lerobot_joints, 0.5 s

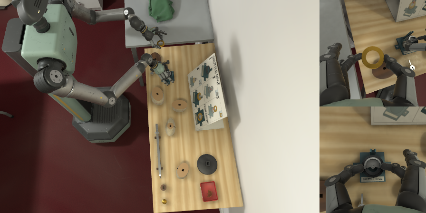R joints 34 4 -59 72 1 -69 143, 650 40 51, 58 -3 -81, 7 -99 8, 38, tips 0 -29 128, 23 77 145, 0 26 131, -23 78 145. L joints 6 28 -5 107 -52 -50 144, 603 240 131, 65 -21 -73, -31 -95 0, 46, tips 0 33 144, 23 -78 145, 0 -31 146, -23 -78 145. Torso joints 798. Base. Camera 615 -770 1548, -2 35 -94, 100 -4 -4
{"right_j1.pos": 34.5, "right_j2.pos": 3.5, "right_j3.pos": -59.1, "right_j4.pos": 72.0, "right_j5.pos": 0.6, "right_j6.pos": -69.5, "right_j7.pos": 142.5, "right_grip.pos": 30, "right_thumb_x.pos": 0.0, "right_thumb_y.pos": -29.0, "right_thumb_z.pos": 128.5, "right_index_x.pos": 23.0, "right_index_y.pos": 77.1, "right_index_z.pos": 145.2, "right_middle_x.pos": 0.0, "right_middle_y.pos": 26.4, "right_middle_z.pos": 130.7, "right_ring_x.pos": -23.0, "right_ring_y.pos": 77.5, "right_ring_z.pos": 145.5, "left_j1.pos": 6.5, "left_j2.pos": 27.9, "left_j3.pos": -4.6, "left_j4.pos": 107.1, "left_j5.pos": -51.9, "left_j6.pos": -49.5, "left_j7.pos": 143.8, "left_grip.pos": 36, "left_thumb_x.pos": 0.0, "left_thumb_y.pos": 32.7, "left_thumb_z.pos": 144.3, "left_index_x.pos": 23.0, "left_index_y.pos": -78.2, "left_index_z.pos": 144.7, "left_middle_x.pos": 0.0, "left_middle_y.pos": -30.8, "left_middle_z.pos": 145.7, "left_ring_x.pos": -23.0, "left_ring_y.pos": -78.2, "left_ring_z.pos": 144.7, "t1.pos": 797.8, "forward.pos": 0.0, "left.pos": 0.0, "turn_left.pos": 0.0}

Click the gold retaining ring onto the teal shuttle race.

{"right_j1.pos": 34.4, "right_j2.pos": 3.5, "right_j3.pos": -59.1, "right_j4.pos": 72.0, "right_j5.pos": 0.6, "right_j6.pos": -69.5, "right_j7.pos": 142.5, "right_grip.pos": 37, "right_thumb_x.pos": 0.0, "right_thumb_y.pos": -32.4, "right_thumb_z.pos": 128.5, "right_index_x.pos": 23.0, "right_index_y.pos": 99.8, "right_index_z.pos": 131.7, "right_middle_x.pos": 0.0, "right_middle_y.pos": 31.4, "right_middle_z.pos": 130.7, "right_ring_x.pos": -23.0, "right_ring_y.pos": 100.3, "right_ring_z.pos": 131.5, "left_j1.pos": 6.5, "left_j2.pos": 27.9, "left_j3.pos": -4.6, "left_j4.pos": 107.1, "left_j5.pos": -52.0, "left_j6.pos": -49.6, "left_j7.pos": 143.8, "left_grip.pos": 25, "left_thumb_x.pos": 0.0, "left_thumb_y.pos": 0.6, "left_thumb_z.pos": 133.3, "left_index_x.pos": 23.0, "left_index_y.pos": -77.8, "left_index_z.pos": 144.9, "left_middle_x.pos": 0.0, "left_middle_y.pos": 17.2, "left_middle_z.pos": 121.7, "left_ring_x.pos": -23.0, "left_ring_y.pos": -77.8, "left_ring_z.pos": 144.9, "t1.pos": 797.8, "forward.pos": -0.1, "left.pos": 0.0, "turn_left.pos": 0.0}
